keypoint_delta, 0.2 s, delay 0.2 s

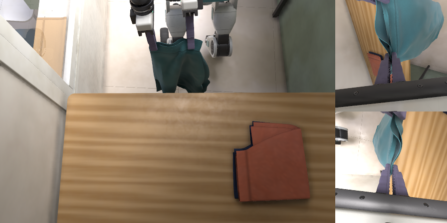R -49 939 484, 14 96 -24, 1 -25 -97, 7. L 83 941 487, 10 75 -65, -2 65 76, 5. Base. Camera 1193, 0 97 25, 100 0 0

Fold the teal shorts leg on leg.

R514498494478503494479498486 L510513493487491489489496497 B500500500
